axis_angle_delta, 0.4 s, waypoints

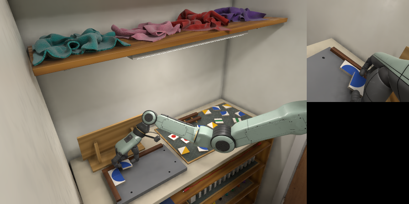R 545 624 49, -1 19 -98, -5 98 19, 27, tips 22 25 129, 22 88 131, 8 54 76, -14 51 68. Camera -152 783 769, 79 -38 -48, -46 -89 -6

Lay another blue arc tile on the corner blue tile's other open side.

position: 0.2 0.4 -0.4; rotation: 0.94 -0.11 0.31 0.7; gripper: 1.2; thumb: 0.0 0.6 -0.1; index: 0.1 -0.8 -0.2; middle: 0.0 0.0 0.0; ring: 0.0 -0.1 0.1
